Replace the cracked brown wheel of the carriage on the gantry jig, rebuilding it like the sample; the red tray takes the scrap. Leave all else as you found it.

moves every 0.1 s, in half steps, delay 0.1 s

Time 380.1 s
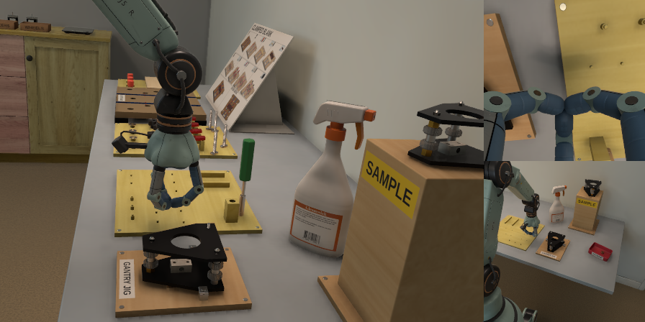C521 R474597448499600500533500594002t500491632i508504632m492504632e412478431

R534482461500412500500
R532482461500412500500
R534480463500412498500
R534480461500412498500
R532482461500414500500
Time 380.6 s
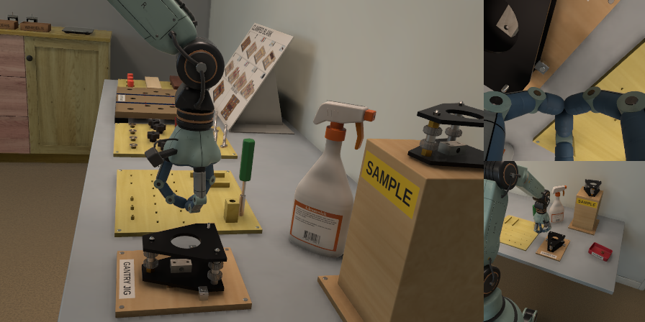C521 R483592438500600500452500588002t500491632i508504632m492504632e414479427

R532482463500416500500
R531484467500422500500
R523488475500440498500
R513492483500460498500
R506494492498480500500
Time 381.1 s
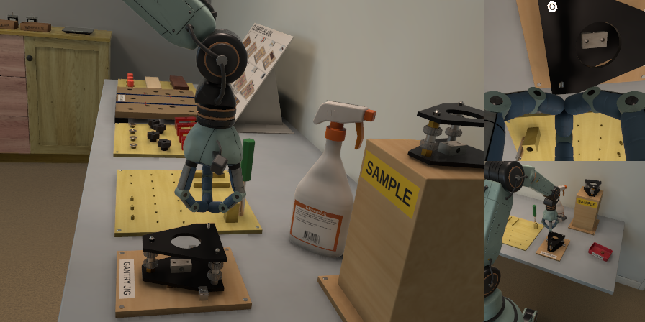C521 R492587428500600500406500534002t500491632i508504632m492504632e417480423

hold
hold
R500502500
hold
R500512500500492500500
R500524498500484500500
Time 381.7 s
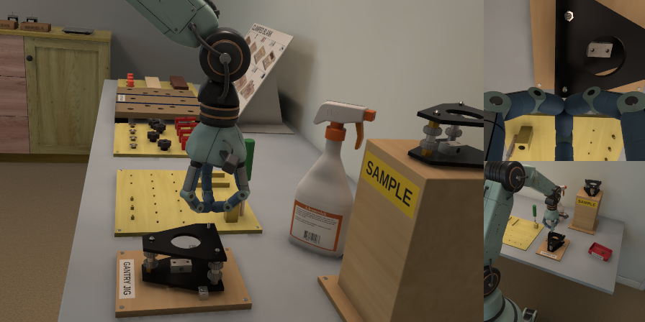C521 R492587427500600499403500525002t500491632i508504632m492504632e418481423

R500526498500486500500
R500522500502490498500
R500516500
R500512500
R500508500
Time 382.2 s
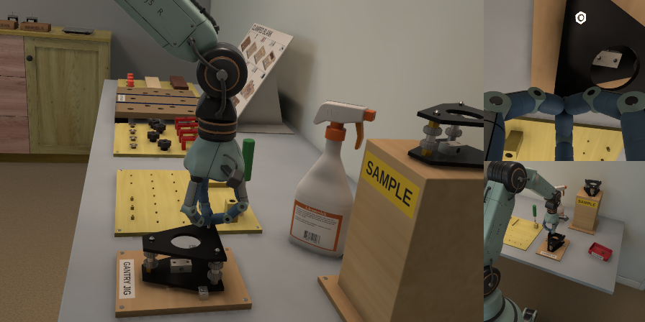C521 R492593427501600500401500515002t500491632i508504632m492504632e420482423

R500506500
R500504500
hold
hold
R500504500500524502500t500505496i492495494m508495494
R500504500500554502500t500506495i491495493m510494493
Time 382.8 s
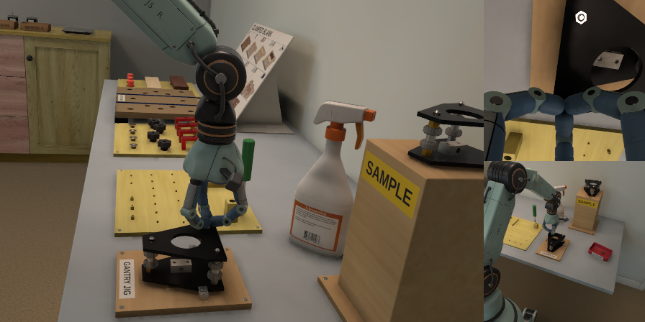C521 R492593427501600500401501515002t500491632i508504632m492505632e420483423

R500504500500582500500m510494492
R500504500500602500500
R500502500500612500500t500507495i490495493
R500502500500614500500
R500502500500614500500
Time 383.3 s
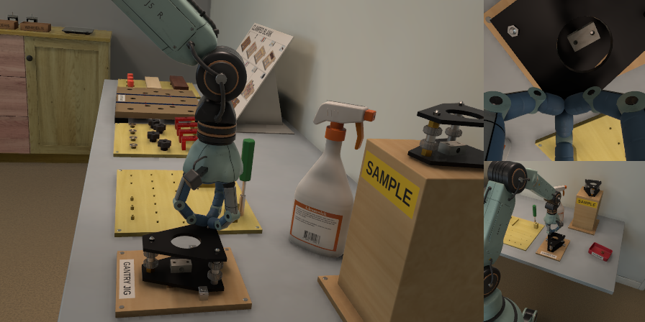C521 R492593427501600500440500580002t500491632i508504632m492504632e420483423

R502502500500614502500
R502502500500616502500
R500502500500614500500
R500502500500612500500
R500502500500612500500
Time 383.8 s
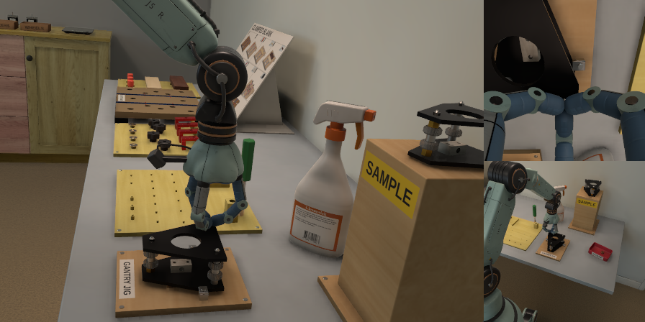C521 R492593427500600500542500591002t500491632i508504632m492504632e420483423

R500502500500612500500
R500502500500614500500
R500502500500614502500
R500502500500612500500
R500502500500612500500
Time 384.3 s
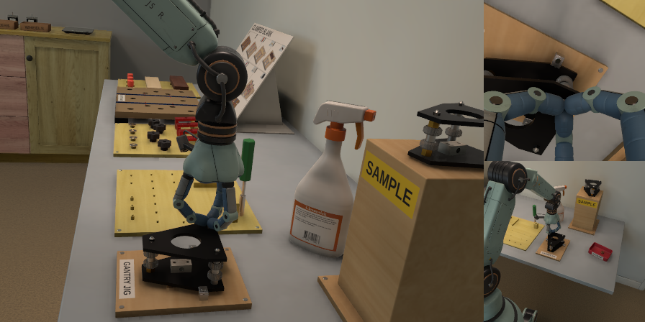C521 R492594427500600500600500506002t500491632i508504632m492504632e421483423

R500502500500614500500
R500502500500612500500
R500502500500612500500
R500502500500614500500
R500502500500614500500
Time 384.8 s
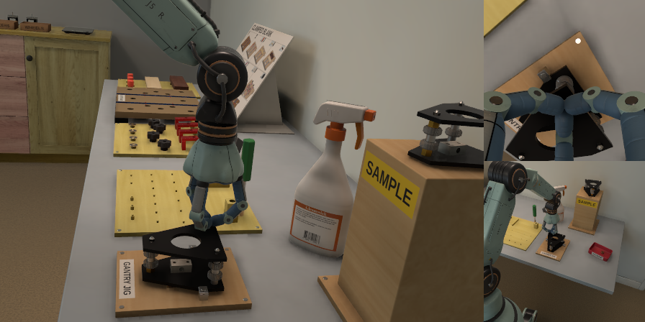C521 R492594427500600500554500416002t500491632i508504632m492504632e421483423

R500502500500612500500
R500502500500612500500
R500502500500612500500
R500502500500612500500
R500502500500614500500
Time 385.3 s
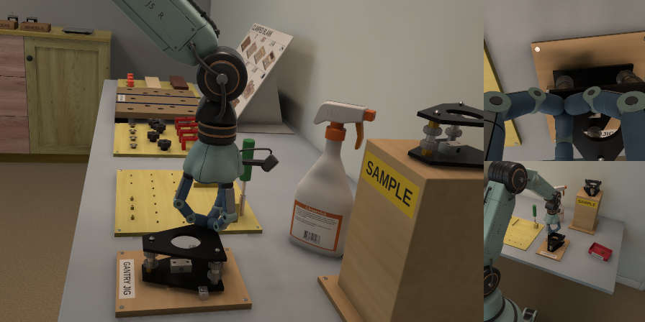C521 R492594427500600500451500413002t500491632i508504632m492504632e421483423

R500502500500606500500t500505497i493496495m508496495
R500502500500576500500t500502499i497499498m503498498
R500502500500540500500t500499500i501501500m499501500
R500502500500506500500t500497500i503502500m497502500
R500502500500478500500
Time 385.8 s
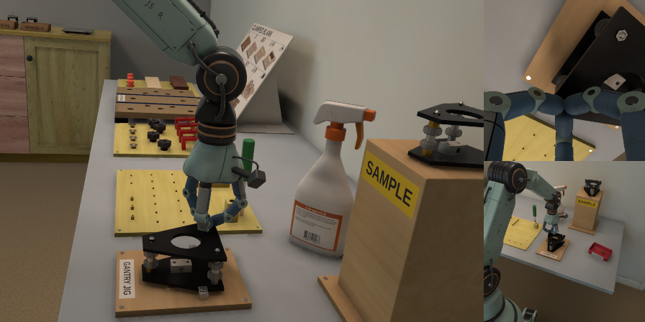C521 R492594427500600500404500474002t500491632i508504632m492504632e420483423

R500502500500440500500m498501500
R500500500500406500500t500499500
R502500500500392500500m499500501
R502500500500388500500t500499501
R500500500500392500500i501500501m499501501
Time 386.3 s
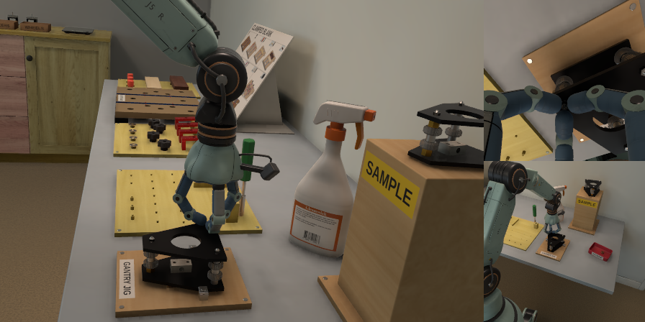C521 R492594427500600500438500422008t500488632i511506632m489506632e421483423

R498500500500392500500
R500500500500390500500
R500500500500388500500
R500500500500390500500
R500500500500392500500
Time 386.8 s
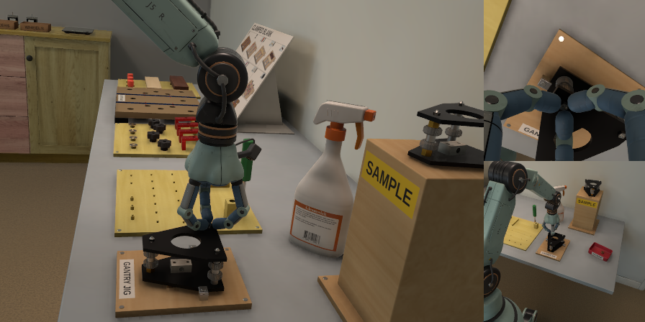C521 R492594427500600500537500407010t500487633i512506633m488507633e421483423

R500500500500390500500
R500500500500388500500
R500500500500388500500
R500500500500390502500
R500500500500390502500
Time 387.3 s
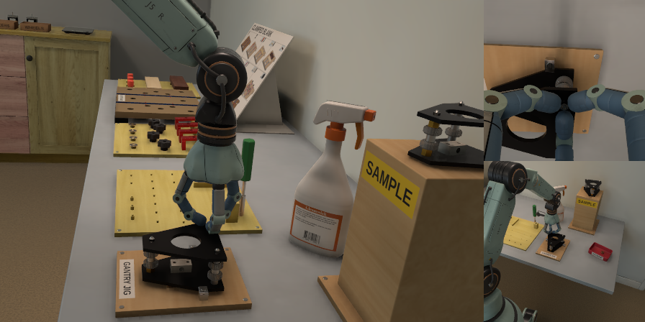C521 R492594427500600500599500485010t500487633i512506633m488507633e421483423

R500500500500388500500
R500500500500388500500
R500500500500390500500
R500500500500390500500
R500500500500390500500
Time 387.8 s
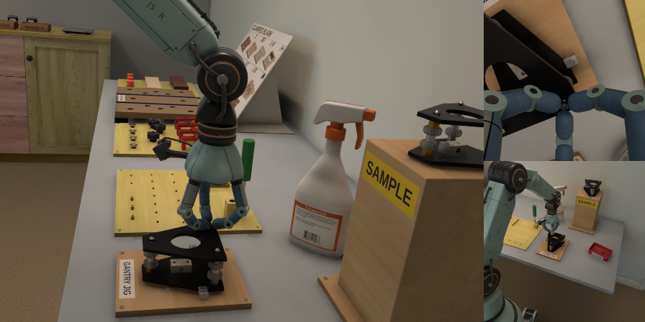C521 R492594427500600500563500578010t500487633i512506633m488507633e421483423

R500500500500388500500
R500500500500388500500
R500500500500390500500
R500500500500396500500t500505500i495498500m505497500
R500500500500424500500
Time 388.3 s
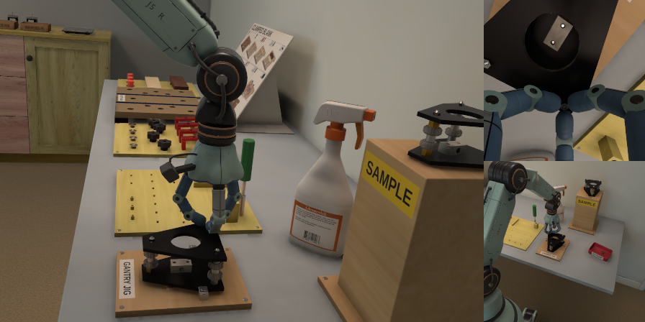C521 R492594427500600500463500593010t500487633i512506633m488507633e421483423

R500500500500458500500t500505500i495498500
R500500500500482500500t500501499i499499499m501499499
Rt500503497i495497496m504497496
Rm505497496
Rt500504497
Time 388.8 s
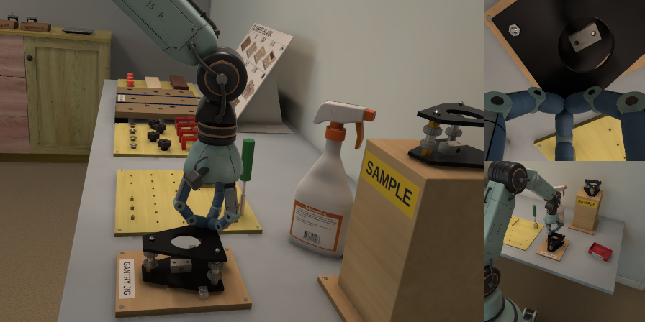C521 R492594427500600500431500572003t500491633i508505633m492505633e421483423

R500500500500502500500t500504498
R500502500500512500500
R500502500500528500500i495497497
R500502500500562500500i495496496m506497497
R500502500500594500500
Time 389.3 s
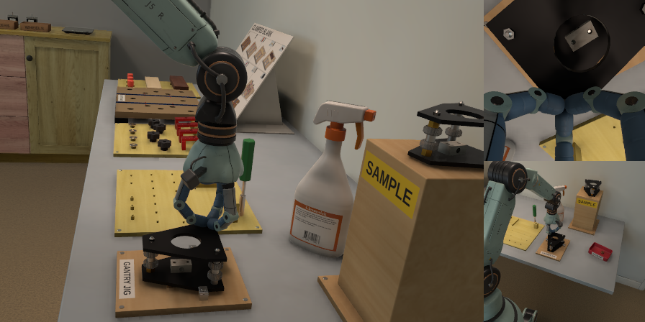C521 R492594427500600500438500579002t500491632i508505633m492504633e421483423

R500502500500608500500t500505497i493495495m507496495
R500502500500610500500
R500502500500612500500t500506496i492495494m508496494
R500502500500612500500i491494493m509496493
R500502500500612500500t500507495
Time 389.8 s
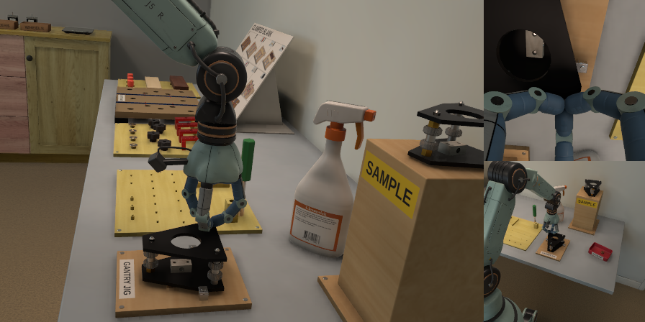C521 R492594427500600500530500595002t500491633i508505633m492504633e420483423

R500502500500610500500t500508495i490493492m510495492
R500502500500610500500i489493491m511494491
R500502500500612500500
R500502500500610500500
R502502500500608500500
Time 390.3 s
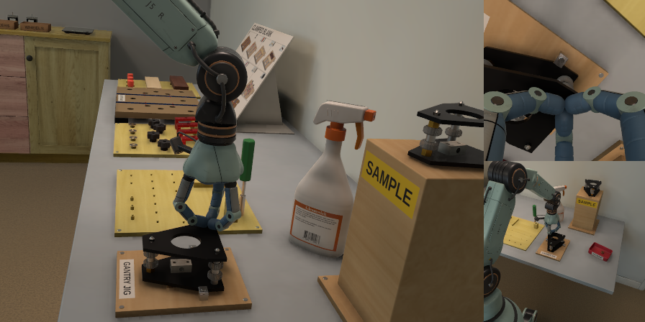C521 R492594427500600499598500520002t500491633i508505633m492504633e421483423

R502502500500610500500
R500502500500612500500
R500502500500612500500
R502502500500610500500
R502502500500612500500
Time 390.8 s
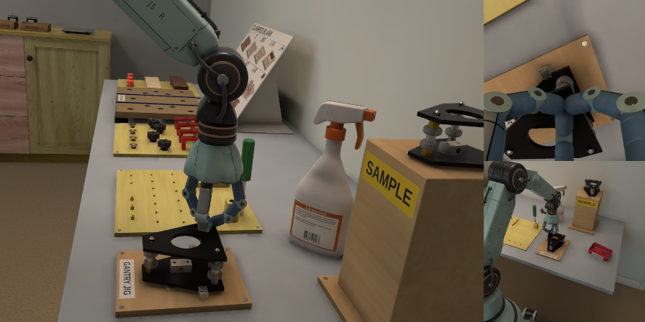C521 R492594427500600500567500426002t500491633i508505633m492504633e421483423

R500502500500612498500
R500502500500612498500
R500502500500610500500
R502502500500610500500
R500502500500610500500
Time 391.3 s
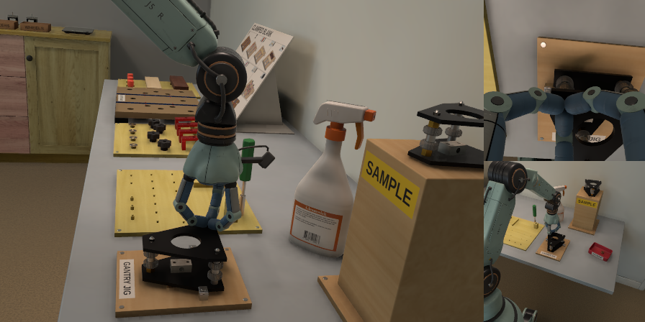C521 R492594427500600500469500405002t500491633i508505633m492504633e421483423

R500502500500608500500
R500502500500606500500t500506496i492494494m509496494
R500502500500576500500t500502499i497498498m503499498
R500502500500538500500t500499500i501501500m499501500
R500502500500506500500t500497500i503502500m497502500
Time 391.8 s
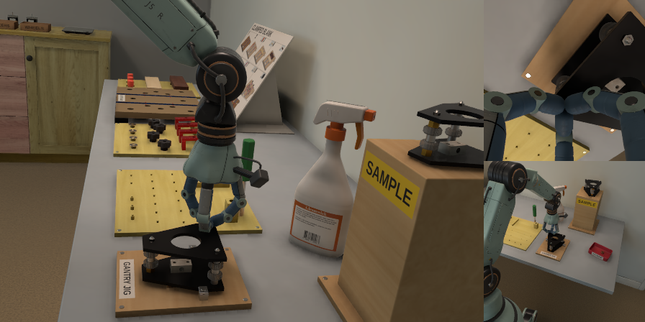C521 R492594427500600500405501469002t500491633i508505633m492504633e420483423

R500502500500478500500t500496500i504502500m496502500
R500502500500436500500i503502500
R500500500500400500500t500498500
R500498500500388500500
R502500500500384500500
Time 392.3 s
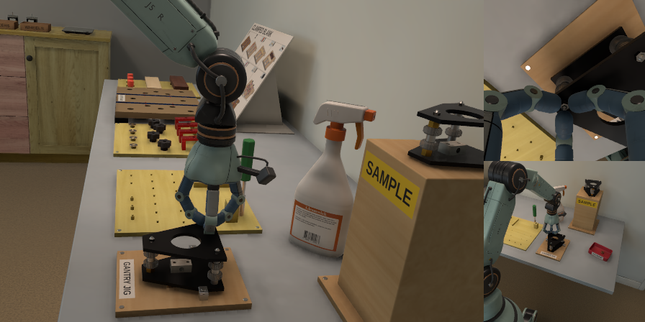C521 R492594427500600500424500435010t500487633i511507633m488506633e421483423

R502500500500384500500
R500500500500384500500
R498500500500382500500
R500500500500384500500
R500500500500382500500
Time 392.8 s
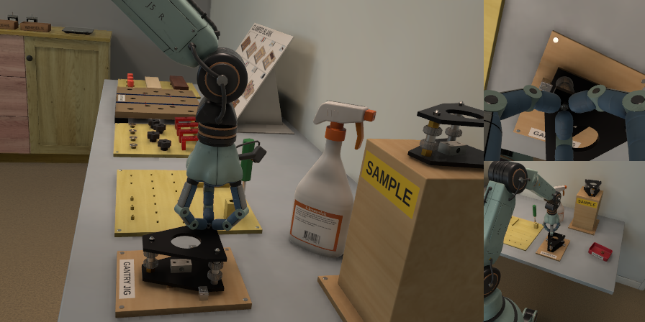C521 R492594427500600500523500403011t500487633i512507633m488506633e421483423

R500500500500382500500
R500500500500384500500
R500500500500384500500
R500500500500382502500
R500500500500384502500
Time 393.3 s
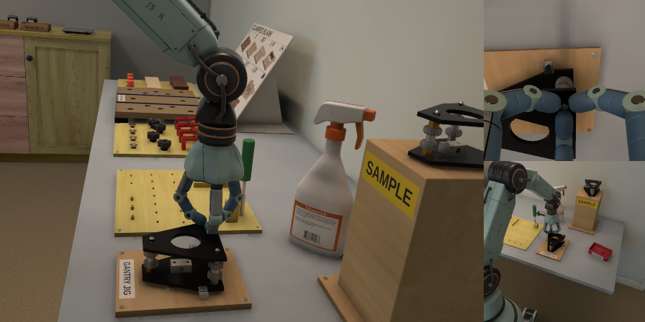C521 R492594427500600500598500478011t500487633i512507633m488506633e421483423

R500500500500384500500
R500500500500382500500
R500500500500382500500
R500500500500390500500t500505500i496497500m505498500
R500500498500420500500
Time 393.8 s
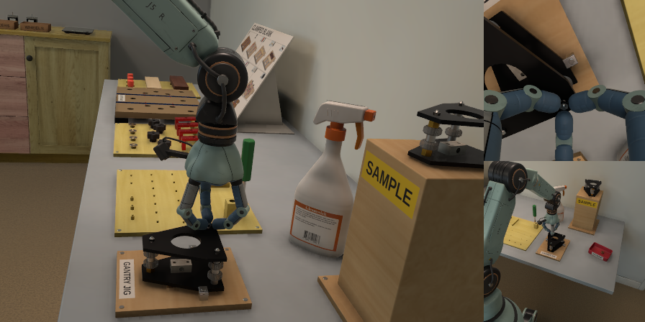C521 R492594427500600500564500577011t500487633i512507633m488506633e421483423

R500500500500460500500t500505500i496497500m505498500
R500500500500494500500t500499500i495497500m505497500
R500502500500522500500t500502498i497498497m503498497
R500502500500562500500t500504497i495497496m505497496
R500502500500598500500m504497495
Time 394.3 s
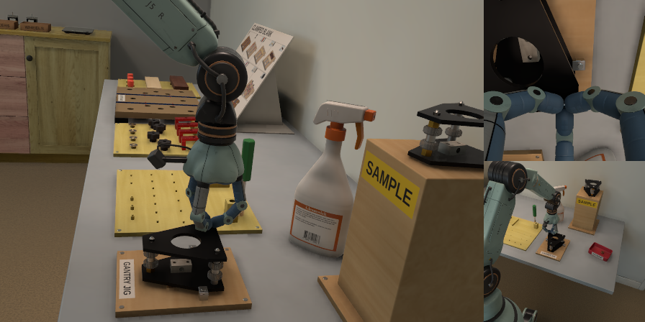C521 R492594427500600500537500593003t500490633i508504634m492505634e421483423

R500502500500616500500i496498497
R500502500500618500500
R500502500500616500500m504497497
R500502500500618500500
R500502500500618500500
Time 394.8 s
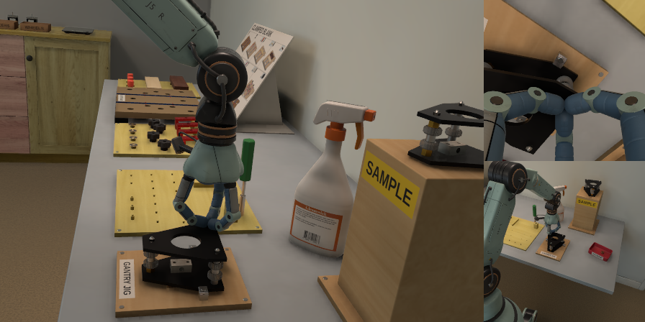C521 R492594427500600500599500516002t500491632i508505633m492505633e421483423

R500502500500616500500
R500502500500616500500
R500502500500618500500
R500502500500616500500
R500502500500618500500
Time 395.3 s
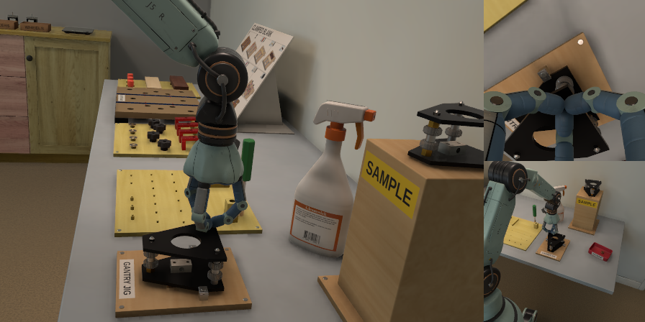C521 R492594427500600500558500419002t500491632i508505633m492505633e421483423

R500502500500618500500
R500502500500618500500
R500502500500616500500
R500502500500616500500
R500502500500618500500
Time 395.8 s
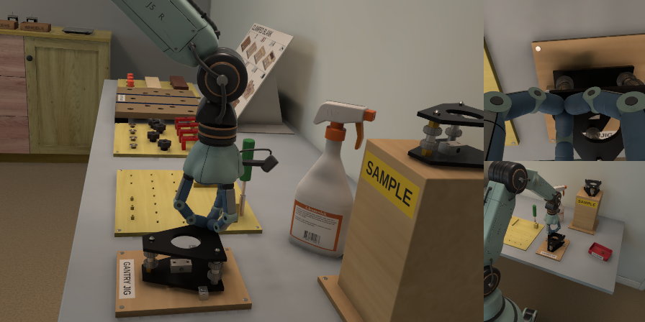C521 R492594427500600500454500411002t500491632i508505633m492505633e421483423

R500502500500610500500t500502499i498498498m503498498
R500502500500578500500t500501499i499499499m501499499
R500502500500544500500t500499500i501501500m499501500
Rt500497500i503502500m497502500
R500502500498504500500t500496500
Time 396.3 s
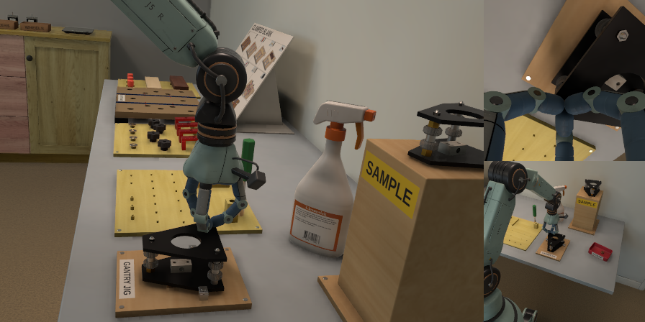C521 R492594427500600501403500475003t500491632i508505632m492505632e421483423

Rt500497500
R500500500500500500500
Rm499500500
R500500500500498500500
R500500500500488500500
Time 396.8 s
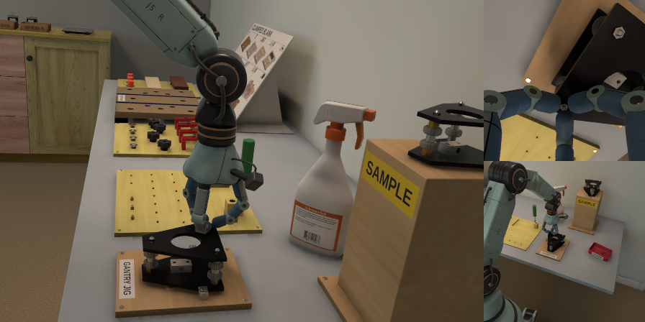C521 R492594427500600500403500477009t500487632i511507633m489507633e421483423

R502500500500472500500
R502500500500436500500
R500500500500402500500
R498500500500388500500
R500498500500384500500
